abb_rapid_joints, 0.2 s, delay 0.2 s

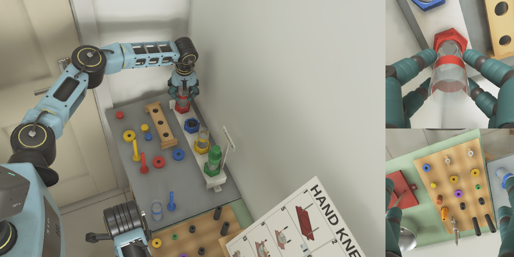R joints 92 13 -81 119 97 -97 17, 284 29 282, 0 0 -100, 0 100 0, 112, tips 19 -66 131, 19 66 131, -19 66 131, -19 -66 131. L joints 79 72 -94 57 -85 76 162, 457 601 132, 0 1 -100, -100 5 0, 26, tips 19 21 131, 19 -21 131, -19 -21 131, -19 21 131. Torso joints 739. Base. Camera 359 -248 1308, 9 51 -85, 100 -8 5
T_ROB_R: MoveAbsJ [92.3,12.9,-81.2,119.4,96.5,-97.0,17.1], vmax, fine, tool0;
T_ROB_R: g_MoveTo 111.7;
T_ROB_R: Set_thumb [18.6,-65.9,131.2];
T_ROB_R: Set_index [18.6,65.7,131.2];
T_ROB_R: Set_middle [-18.6,65.7,131.2];
T_ROB_R: Set_ring [-18.6,-65.7,131.2];
T_ROB_L: MoveAbsJ [78.9,72.4,-93.8,56.9,-85.3,75.7,161.5], vmax, fine, tool0;
T_ROB_L: g_MoveTo 25.6;
T_ROB_L: Set_thumb [18.6,20.8,131.1];
T_ROB_L: Set_index [18.6,-20.9,131.1];
T_ROB_L: Set_middle [-18.6,-20.9,131.1];
T_ROB_L: Set_ring [-18.6,20.8,131.1];
Set_torso [739.3];
Set_base [0.0,0.0,0.0];

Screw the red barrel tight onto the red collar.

T_ROB_L: MoveAbsJ [78.9,72.1,-93.7,56.3,-85.2,75.9,164.1], vmax, fine, tool0;
T_ROB_L: g_MoveTo 24.8;
T_ROB_L: Set_thumb [18.3,20.0,131.3];
T_ROB_L: Set_index [18.6,-20.0,131.1];
T_ROB_L: Set_middle [-18.6,-20.1,131.4];
T_ROB_L: Set_ring [-18.6,20.0,130.3];
Set_base [-0.1,-0.1,0.0];
